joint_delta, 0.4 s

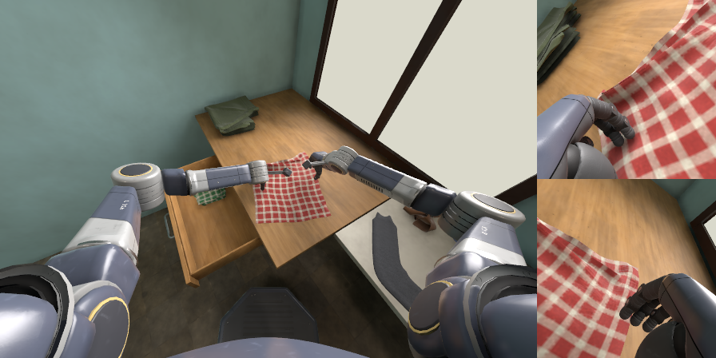R joints 45 69 -99 78 43 -44 44, 615 -198 811, 7 1 -100, 99 14 7, 47, tips 15 16 124, 21 78 126, 4 78 125, -13 78 122, -28 80 109. L joints 14 69 -103 71 33 -61 82, 584 27 775, 1 0 -100, -100 -5 -1, 47, tips 15 -16 124, 23 -78 125, 6 -78 125, -10 -40 66, -21 -40 59. Torso joints 553. Base. Head 0 52. Camera 109 -1 1407, 61 0 -79, 0 -100 0

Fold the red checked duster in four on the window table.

R488484479476502509502501t500500500i501500500m500501500l500499501 L500499499498500501500499t500499501m501500500r500500500l500500500 B500500500
